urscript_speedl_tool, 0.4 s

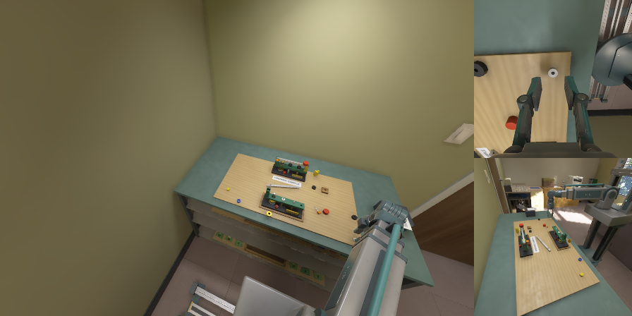R 578 786 293, 0 100 0, -37 0 -93, 35. Base. Camera 844, 0 69 73, 100 0 0

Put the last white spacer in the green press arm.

speedl(in_tool([0.000, 0.000, 0.010, 0.00, 0.00, 0.00]), a=5)
rq_move(163)
set_base([0.000, 0.000, 0.000])
